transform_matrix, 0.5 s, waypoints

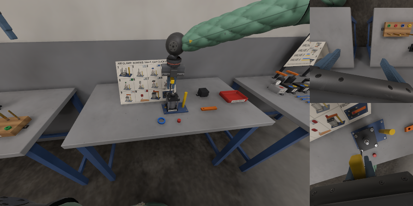R 652 -25 203, 0 0 -100, 9 -100 0, 17. L 546 656 448, 0 0 -100, 0 100 0, 110. Base. Camera 144 13 508, 76 8 -65, 10 -99 0
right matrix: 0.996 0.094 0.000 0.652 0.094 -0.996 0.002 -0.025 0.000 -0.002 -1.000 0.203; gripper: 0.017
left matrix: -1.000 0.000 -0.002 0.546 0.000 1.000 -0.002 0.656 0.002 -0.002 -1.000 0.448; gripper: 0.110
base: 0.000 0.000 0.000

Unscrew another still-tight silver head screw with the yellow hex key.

right matrix: 0.466 -0.885 -0.002 0.652 -0.885 -0.466 0.000 -0.025 -0.001 0.002 -1.000 0.204; gripper: 0.000
left matrix: -1.000 0.000 -0.001 0.546 0.000 1.000 -0.001 0.656 0.001 -0.001 -1.000 0.448
